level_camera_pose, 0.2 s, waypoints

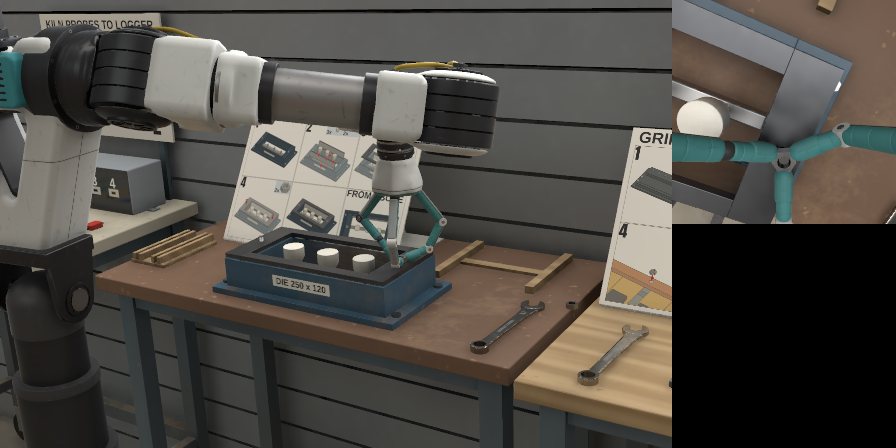R 74 562 1474, 0 100 0, 74 0 -67, 13, tips 0 -13 166, 11 6 167, -12 7 166. Base. Camera 1467, -2 30 95, 100 6 0
R518641619500600500574500433013t500500500i500500500m500500500 B500500500

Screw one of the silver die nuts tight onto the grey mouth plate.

R519641619500600500587500451014t500499500i501500500m499500500
